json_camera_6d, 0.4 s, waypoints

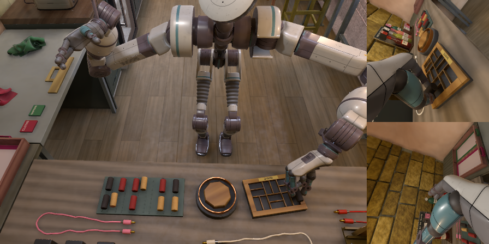R -346 -233 873, 28 64 -72, -88 47 8, 119, tips 21 -14 152, 30 130 154, 6 130 155. L 410 248 946, 8 91 40, 99 -12 8, 7, tips 21 -39 153, 23 -78 155, 9 -56 79. Base. Camera 981, -4 -62 -78
{"right": {"position": [-0.346, -0.233, 0.873], "rotation": [-0.389, -0.607, -0.693, -0.879, 0.471, 0.081], "gripper": 0.119, "thumb": [0.021, -0.014, 0.152], "index": [0.030, 0.130, 0.154], "middle": [0.006, 0.130, 0.155]}, "left": {"position": [0.410, 0.248, 0.946], "rotation": [-0.122, -0.388, 0.914, 0.989, -0.119, 0.082], "gripper": 0.007, "thumb": [0.021, -0.039, 0.153], "index": [0.023, -0.078, 0.155], "middle": [0.009, -0.056, 0.079]}, "base": [0.000, 0.000, 0.000]}

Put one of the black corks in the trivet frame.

{"right": {"position": [-0.345, -0.232, 0.873], "rotation": [-0.389, -0.606, -0.694, -0.879, 0.470, 0.081], "gripper": 0.119, "thumb": [0.021, -0.014, 0.152], "index": [0.030, 0.130, 0.154], "middle": [0.006, 0.130, 0.155]}, "left": {"position": [0.409, 0.261, 0.960], "rotation": [-0.114, -0.387, 0.915, 0.991, -0.109, 0.078], "gripper": 0.000, "thumb": [0.022, -0.049, 0.150], "index": [0.025, -0.069, 0.152], "middle": [0.009, -0.056, 0.079]}, "base": [0.000, 0.000, 0.000]}
